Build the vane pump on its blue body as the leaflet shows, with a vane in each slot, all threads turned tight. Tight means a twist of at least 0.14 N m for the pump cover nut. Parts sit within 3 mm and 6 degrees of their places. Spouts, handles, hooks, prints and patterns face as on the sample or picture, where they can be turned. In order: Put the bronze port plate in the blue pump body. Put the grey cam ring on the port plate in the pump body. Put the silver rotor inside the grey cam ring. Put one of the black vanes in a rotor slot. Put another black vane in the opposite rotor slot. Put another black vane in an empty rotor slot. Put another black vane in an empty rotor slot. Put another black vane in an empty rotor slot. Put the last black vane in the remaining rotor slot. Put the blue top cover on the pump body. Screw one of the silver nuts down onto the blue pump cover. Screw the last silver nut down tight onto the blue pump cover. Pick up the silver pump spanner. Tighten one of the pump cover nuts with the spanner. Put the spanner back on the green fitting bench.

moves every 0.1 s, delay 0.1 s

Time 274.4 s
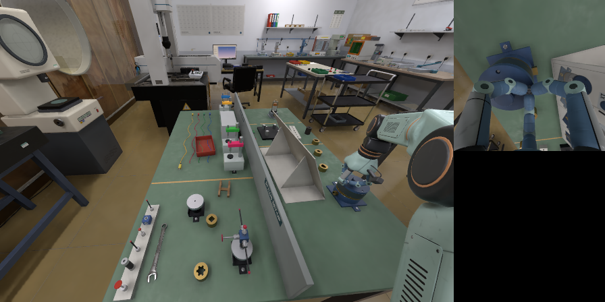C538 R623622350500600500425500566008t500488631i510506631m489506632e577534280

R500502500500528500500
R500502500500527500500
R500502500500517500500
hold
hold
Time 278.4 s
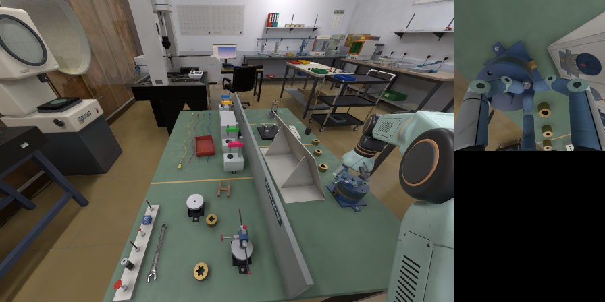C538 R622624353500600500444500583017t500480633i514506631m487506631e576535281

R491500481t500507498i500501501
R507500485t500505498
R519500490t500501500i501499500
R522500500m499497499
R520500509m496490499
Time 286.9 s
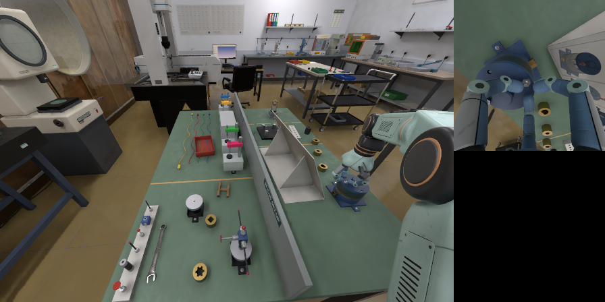C538 R620624352500600499444500583018t500480633i513508632m487507632e574533280

R506500484
R520501491t500501500i501500500m499499500
R522502501t500499501
R520502510m492490503
R513501517m487487504
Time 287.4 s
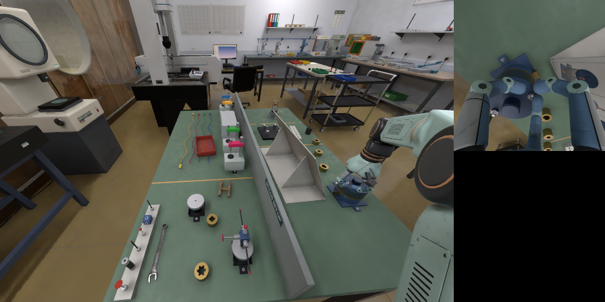C538 R624623348499600500444500583018t500484632i514508632m498519628e579534280

R503501518m488487503
R490502514i493498498m498498500
R483502505i492498498m501502500
R485500494t500501499i497499499
R487501485
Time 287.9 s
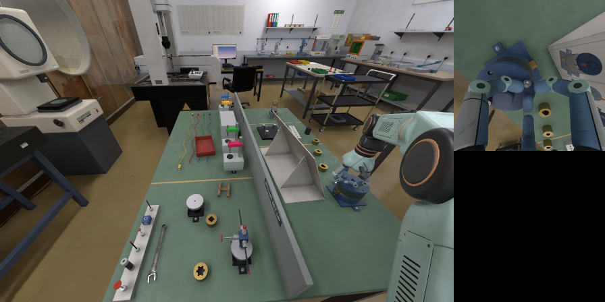C538 R622623353500600500444500583019t500480634i513508632m485507633e576535281

R496501488t500505497i501500500
R507500497t500505498
R510501501t500501500
Rt500499501
Ri501501501
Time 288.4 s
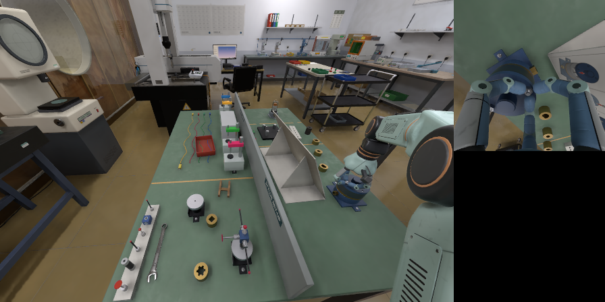C538 R623624350500600500444500583015t500485631i514508632m486508632e577534280

R500500500
Rt500504501i496498501m504497500
hold
R500499500t500505500i495498500m504497500
Rt500502500i499500500m501500500
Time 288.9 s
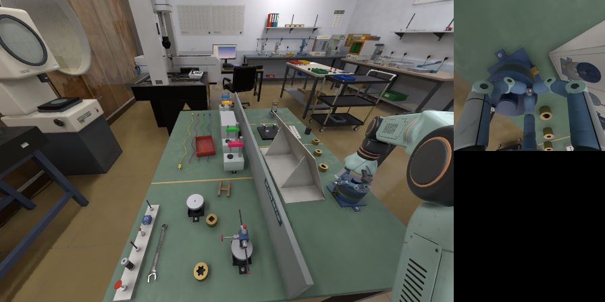C538 R623623350500600500444500583011t500487633i512507633m488506633e577534280

Rt500506495i490494492m510495493
Rt500513489i481489482m518490483
Rt500518485i475486474m523487476
Rt500517486i477487476
hold
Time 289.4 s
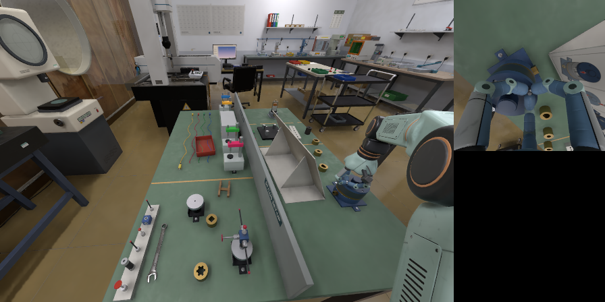C538 R623623350500600500444500583007t500489632i511506632m490506632e577534280

Rm522486477
hold
R500500500500502500500
R500500500500509500500
R500500500500516500500
R499500501500520500500
R499500501500521500500
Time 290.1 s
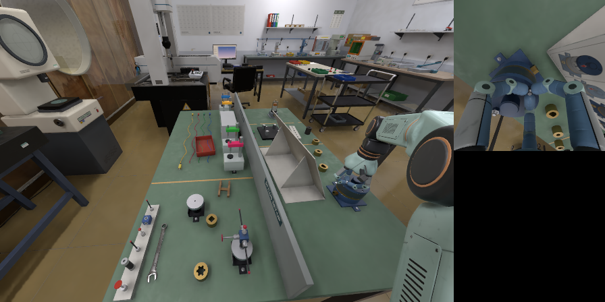C538 R623623350500600500463500593007t500489632i511506632m490506632e577534281

R499500502500521500500
R498500502500519500500
R498500502500512500500
hold
hold
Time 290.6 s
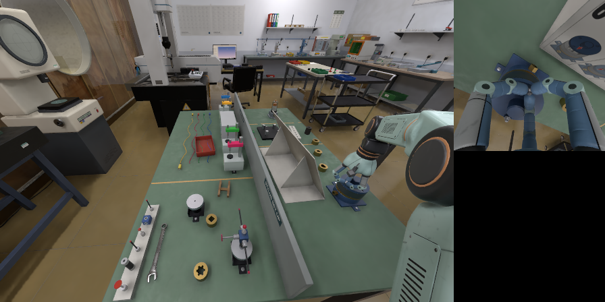C538 R623623350500600499488501599007t500488632i510505632m490506632e577534281

Rt500513490i481490484m518489484
Rt500505497i493496495m507496495
Rt500499500i501500500m499500500
Rt500497500i503502500m497502500
Rt500495500i505503500m495503500
Rt500495500i505504500m495503500
Rt500495500
Rt500498500
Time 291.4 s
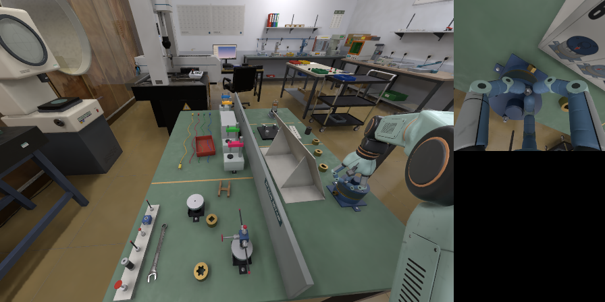C538 R622623351500600499488501599019t500482632i515508632m485509632e577534281

hold
R500499500500499500500t500501500
R500499500500496500500
R501500499500484500500
R502501498500471500500
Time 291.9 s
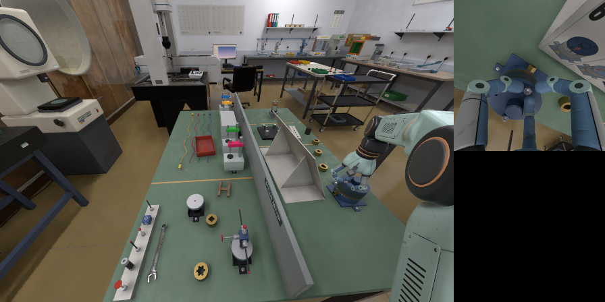C538 R622623351500600499482501598021t500482632i516509632m484509632e577534281

R501500499500464500500
R500500499500462500500
R500500499500462500500
R500500499500465500500
R499500500500478500500
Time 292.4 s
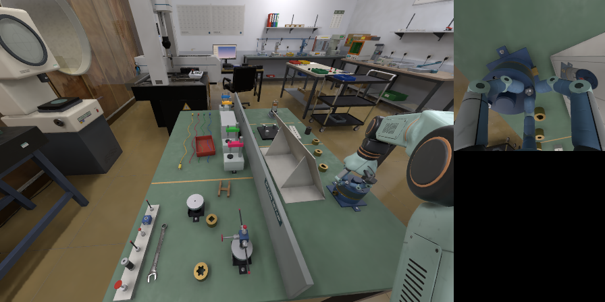C538 R623623350500600499424500565021t500482632i516509632m484509632e577534280

R499500500500492500500
R500500500
hold
Rt500505500i496498500m504498500
hold
Ri496498500m504498500
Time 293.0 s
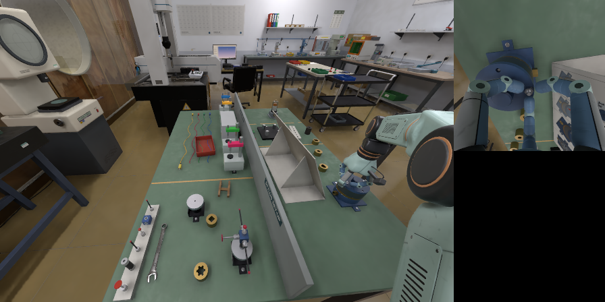C538 R623623350500600499416500555017t500484632i514509632m485508632e577534280

Rt500504500i496498500m504498500
Rt500504500i496498500m504498500
Rt500499500i496497500m499500500
Rt500500499i500499500m501499500
Rt500507495i491495493m510494492
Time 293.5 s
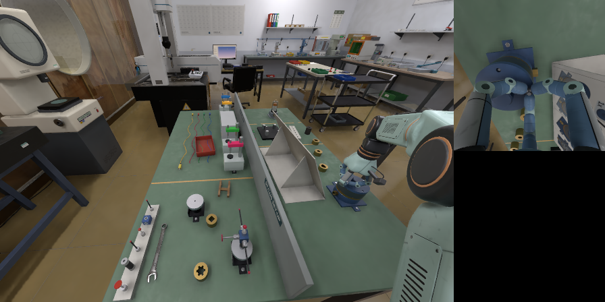C538 R623623350500600499416500555010t500487633i510506633m488507633e577534280

Rt500514491i485491486m518490486
Rt500514490i484491485m518489484
Rt500513491
hold
Ri485489485
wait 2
R500500500500510500500
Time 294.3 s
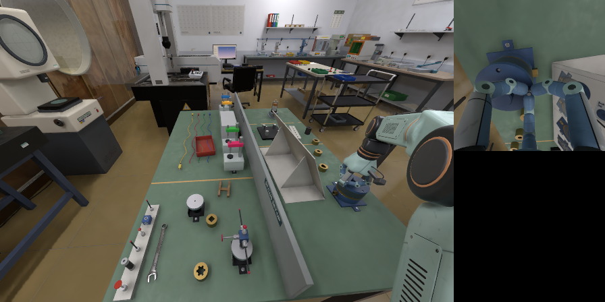C538 R623623350500600499416500555007t500489632i509506632m489506633e577534280

R500500501500520500500
R501500501500524500500
R501500501500524500500t500514490i484489484m520490483
R501500501500524500500t500515489i481487481m522489480
R501500501500523500500t500517487i480486478m524487477
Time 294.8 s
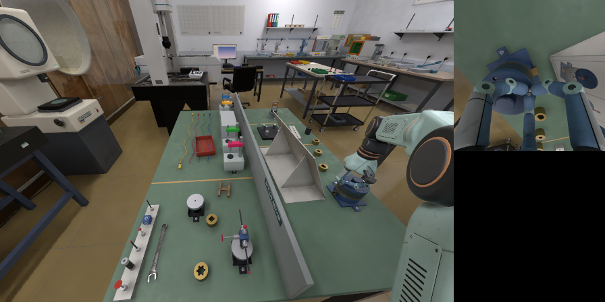C538 R623623350500600499442501582007t500489632i509506632m489506633e577534281

R500500501500523500500t500518486i479486477m525487476
R500500501501522500500
R500500501501514500500
R500500501500505500500
hold
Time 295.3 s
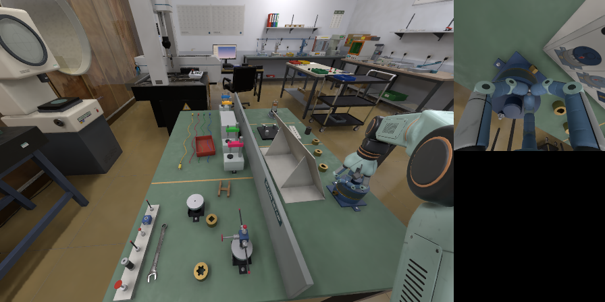C538 R623623350500600500473500596007t500489632i509506632m489506633e577534281

hold
Rt500509494i488492490m514493489
Rt500500499i499500500m501500500
Rt500498500i502501500m498501500
Rt500496500i504502500m496502500
R500501501t500494500i506504500m495503500
Rt500494500i505503500
Rt500497501m498501500
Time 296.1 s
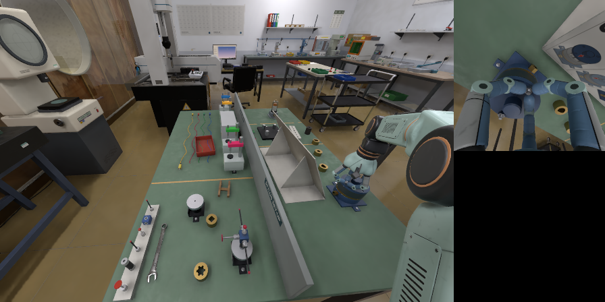C538 R623623350500600500473500596017t500483632i513509632m485508633e577534281

hold
Ri501500501
R500500499500499500500
R501500499500492500500
R501500500500480500500
R500500500500472500500
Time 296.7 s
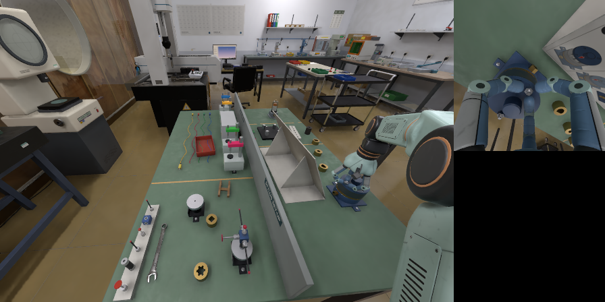C538 R623623350500600500464500593021t500481633i516510633m484509633e577534281

R500500500500470500500
R500500499500469500500
R500500499500469500500
R499500499500476500500
R499500499500488500500
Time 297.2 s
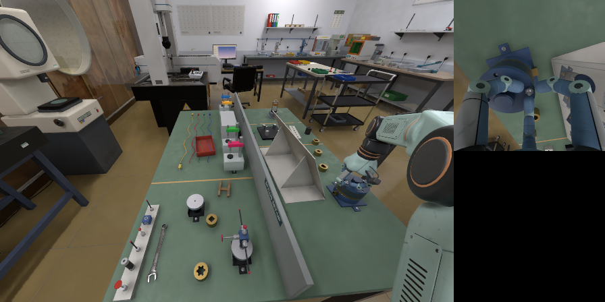C538 R623623350500600500420500559021t500481633i516510633m484509633e577534280

R500500500
hold
hold
Rt500506500i495497500m505498500
hold
Ri495497500m505498500
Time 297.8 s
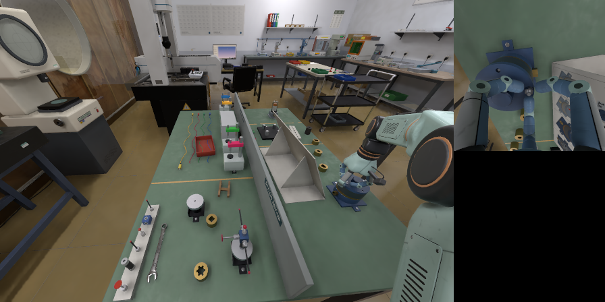C538 R623623350500600500416500555016t500485633i514509633m486508633e577534280

Rt500505499i495497499
Rt500499499i495497499m500500499
Rt500503497i495497496m505496496
Rt500510492i487492488m515491488
Rt500514490i483490484m519489484
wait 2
R501500501500510500500t500514490i482490483m520488483
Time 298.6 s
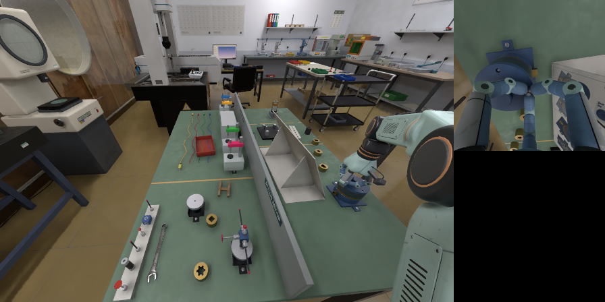C538 R623623350500600500416500555009t500488632i509506632m488507633e577534280

R501500501500520500500i482489482m520488482
R501500501500524500500t500515489i480489481m520487481
R501500501500525500500t500516488
R500500500500524500500i478489479m520485480
R500500500500523500500i477490478m520485479
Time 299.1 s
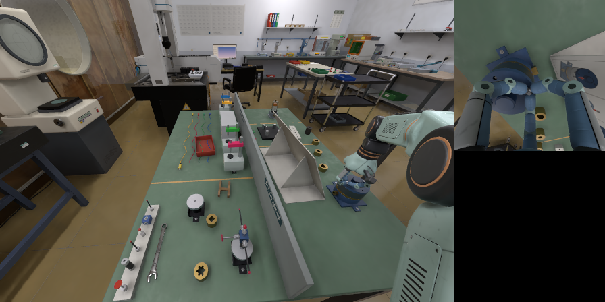C538 R623623350500600500442500582009t500488632i511504633m490508633e577534280

R500500500500514500500i477491479m519484480
Rt500513491i480494484m515485485
Ri479494484
R501500500500500500500i479495484
Rt500510493i485494488m511488488
Rt500503498i494498497m504495497
Rt500499500i501500500m499500500
Rt500496500i503502500m497502500
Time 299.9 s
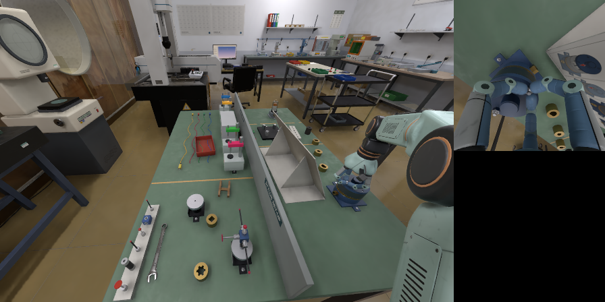C538 R623623350500600500457500590009t500488632i512503633m491509633e577534280

R500501500t500494500i505503500m495503500
R500501500i505505500m494502500
Ri503504500m496500500
Ri500503500m498498500
hold
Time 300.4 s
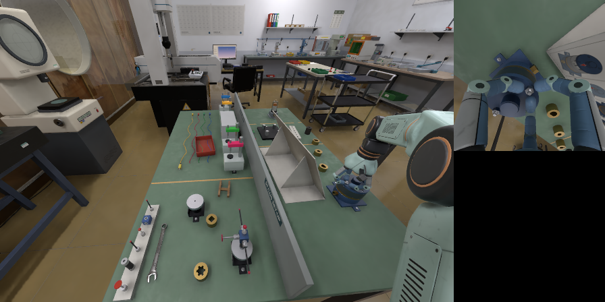C538 R623623350500600500457500590021t500482632i517509633m485510633e577534280

R500500500500499500500
R500500500500498500500
R500500500500497500500
R500500500500497500500
R500500500500498500500
hold
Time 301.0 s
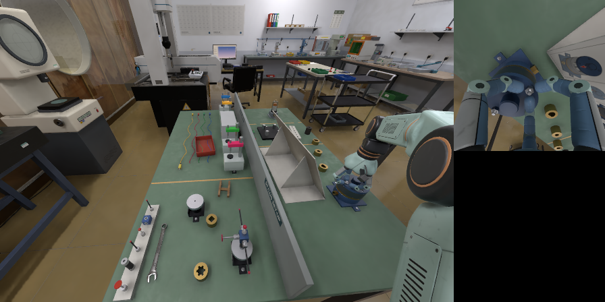C538 R623623350500600500453500588021t500482632i516509633m485509633e577534280

hold
R500500500500486500500
R500500500500472500500
R499500499500468500500
R499500499500470500500
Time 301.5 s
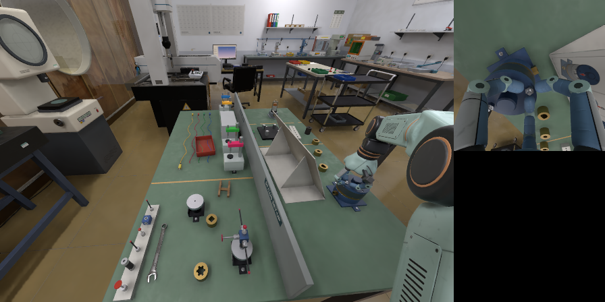C538 R623623350500600500431500573021t500482632i516509633m485509633e577534280

R500500499500481500500
R500500500
R500500500500499500500
hold
hold
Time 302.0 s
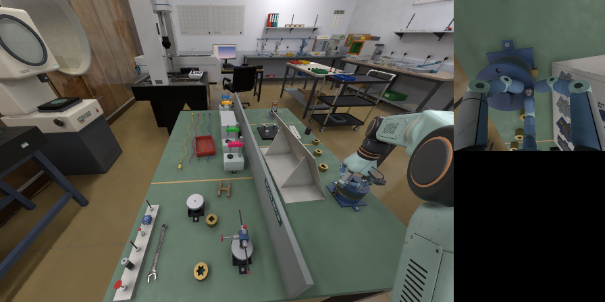C538 R623623350500600500416500555021t500482632i516509633m485509633e577534280

Rt500505500i495498500m504497500
hold
Rt500505500i495497500m504497500
Rt500504501i495497500
Rt500504501i495497500m500500499
Rt500499500i499499499m501499499
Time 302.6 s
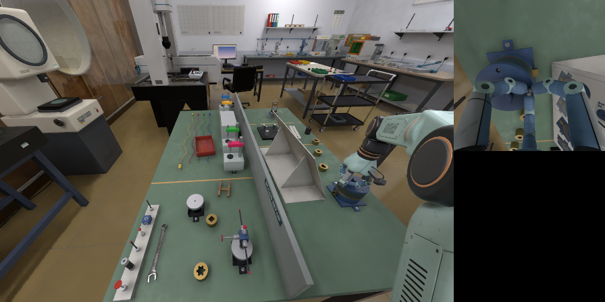C538 R623623350500600500416500555009t500488634i510506634m487507633e577534280

Rt500506494i491494491m511494492
Rt500513489i483490483m519489484
hold
Ri482490484m519489484
Rt500513490
Rt500514490i481490483m520488483
Rt500514489i481489482m521488482
Ri480489481m521488481
Rt500515488m522487480
Rt500516488i479488480
R500500500500501500500
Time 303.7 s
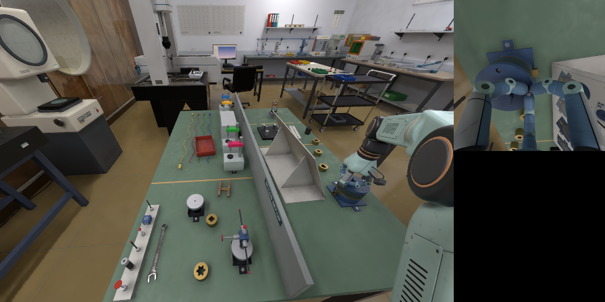C538 R623623350500600500416500554008t500488632i509505632m488507632e577534280

Rt500516487i478488478m523486478
R500500501500501500500
Rt500517486i477487477m525486477
R500500501500502500500
hold
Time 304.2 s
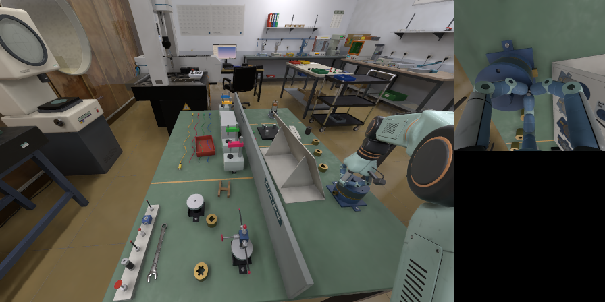C538 R623623350500600500417500556008t500488632i509505633m488506633e577534280

R501500501500502500500
R501500501500502500500
R501500501500504500500
R501500501500505500500
hold
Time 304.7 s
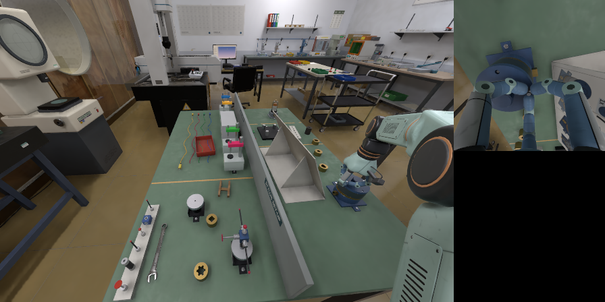C538 R623623350500600500420500560008t500488632i509505633m488506633e577534280

hold
R501501501500508500500
R501501501500514500500
R501500501500510500500
hold
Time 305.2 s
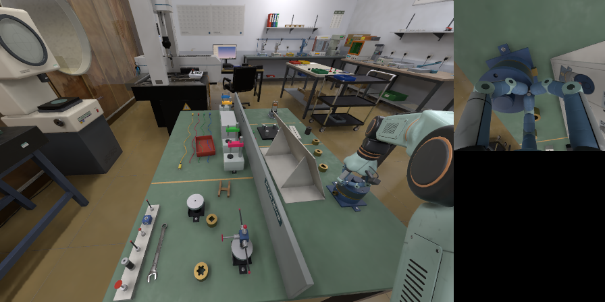C538 R623623350500600500429500570008t500488632i509505633m488507633e577534280

hold
R501501501500508500500t500518485i477487475m525486476
R501501501500514500500
R501501501500510500500
R501501501500504500500
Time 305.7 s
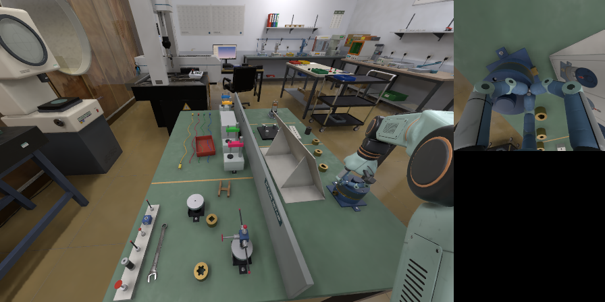C538 R623623350500600500439500579008t500488632i510505633m488507633e577534280

hold
hold
R501501501500508500500
R501501501500514500500
R501501501500510500500
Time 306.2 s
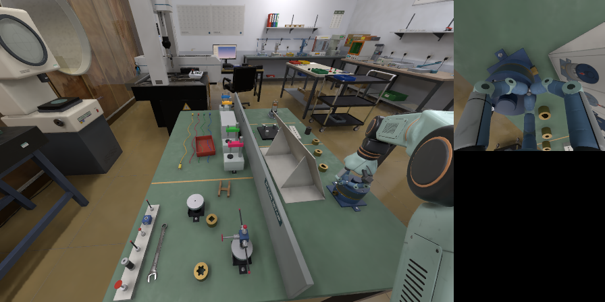C538 R623623350500600500447500585009t500488632i510505633m489507633e577534280

hold
Ri475489475m523485476
hold
R501501500500501500500
R501501500500506500500
R501501500500510500500
R501501501500512500500
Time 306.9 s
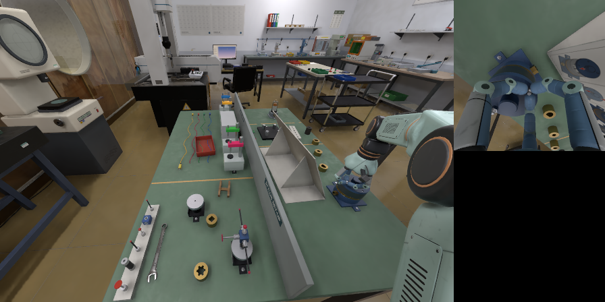C538 R623623350500600500454500589009t500488632i511505633m489508633e577534280

R501501500500512500500
R501501500500508500500
Ri473490474m522483476
hold
hold
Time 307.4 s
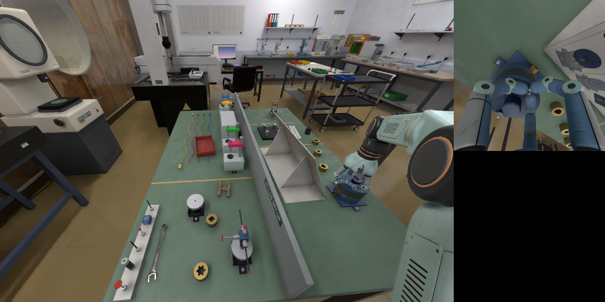C538 R623623350500600500466500594009t500488632i511504633m490508633e577534280

Rt500510493i484494488m512490489
Rt500501500i499500500m501500500
Rt500498500i502501500m498501500
Rt500495500i504502500m496502500
R500501500t500493500i506504500m494502500
Rt500495500i505505500m495501500
Rt500498500i502503500m498500500
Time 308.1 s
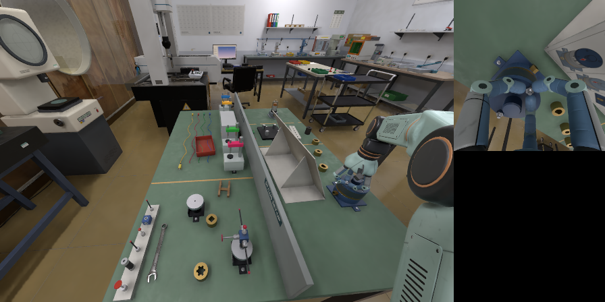C538 R623623350500600500467500594019t500482633i516507633m486510633e577534280

hold
Ri499500499
hold
Rm500499500
Ri499500500
hold
R500497500t500498500i502502500m497501500
R500490500
R498484498502499499500t500498500
